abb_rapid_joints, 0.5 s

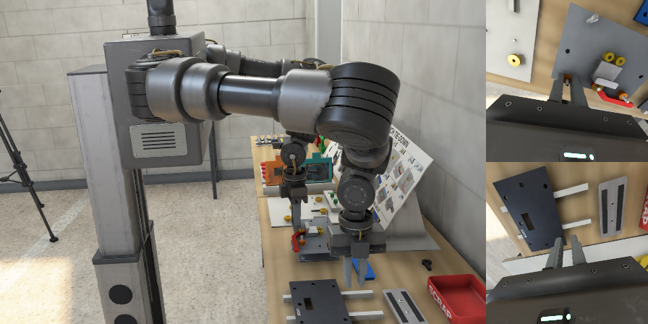R joints 92 37 -125 113 -58 -11 -108, 440 -278 95, 0 0 -100, 100 1 0, 16. L joints 80 9 -118 114 -67 -21 19, 361 92 60, 0 0 -100, 10 -100 0, 15. Torso joints 857. Base. Camera 232 -1069 637, -1 95 -32, 100 -1 -6
T_ROB_R: MoveAbsJ [91.5,37.1,-124.7,112.8,-57.8,-11.3,-108.2], vmax, fine, tool0;
T_ROB_R: g_MoveTo 16.2;
T_ROB_L: MoveAbsJ [80.1,9.1,-117.5,114.4,-66.9,-20.7,18.9], vmax, fine, tool0;
T_ROB_L: g_MoveTo 14.6;
Set_torso [856.8];
Set_base [0.0,0.0,0.0];

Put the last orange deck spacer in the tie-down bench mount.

T_ROB_L: MoveAbsJ [81.7,9.3,-116.6,116.4,-68.0,-19.5,20.4], vmax, fine, tool0;
T_ROB_L: g_MoveTo 29.6;
Set_base [-0.1,0.0,0.0];
